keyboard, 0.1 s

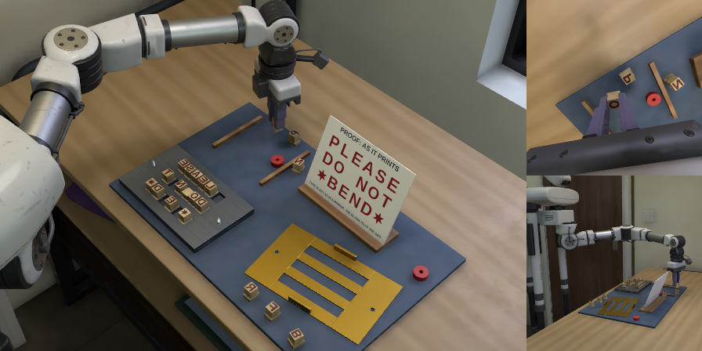R 26 978 1107, 1 100 0, 41 -1 -91, 16. Base. Camera 1036, 0 72 70, 100 0 0

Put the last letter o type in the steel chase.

> a18 r2 s13 q10 x16
